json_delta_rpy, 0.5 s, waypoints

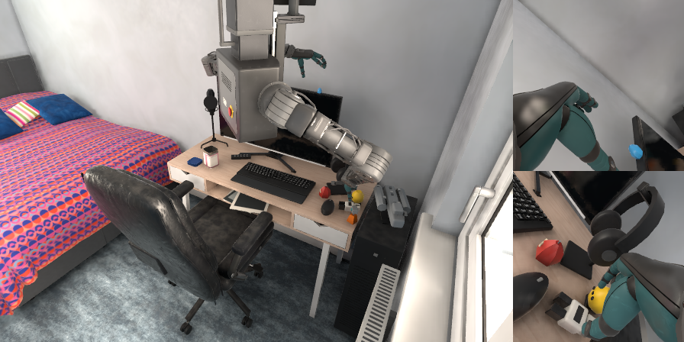R 493 -84 101, 23 -1 -97, 51 85 11, 41, tips 15 9 125, 15 85 125, 6 43 74, -10 40 66. L 440 320 605, 54 -13 -83, -64 57 -51, 96, tips 15 12 123, 21 -106 124, 4 -106 125, -13 -107 122. Base. Camera -338 -1086 1023, 27 79 -55, 95 -32 1

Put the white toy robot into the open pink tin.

{"right": {"position": {"x": 2.8, "y": 4.7, "z": -79.6}, "rotation": {"roll": 0.0, "pitch": -0.2, "yaw": 0.0}, "thumb": {"thumb_x": -0.1, "thumb_y": -0.2, "thumb_z": 0.0}, "index": {"index_x": 0.0, "index_y": 0.2, "index_z": 0.0}, "middle": {"middle_x": 0.0, "middle_y": 0.0, "middle_z": 0.1}, "ring": {"ring_x": 0.5, "ring_y": 0.0, "ring_z": -0.4}}, "left": {"thumb": {"thumb_x": 0.0, "thumb_y": -0.1, "thumb_z": 0.0}, "index": {"index_x": 0.0, "index_y": 0.1, "index_z": 0.0}, "middle": {"middle_x": 0.0, "middle_y": 0.1, "middle_z": 0.0}}, "base": {"forward": -0.1, "left": 0.1, "turn_left": 0.0}}
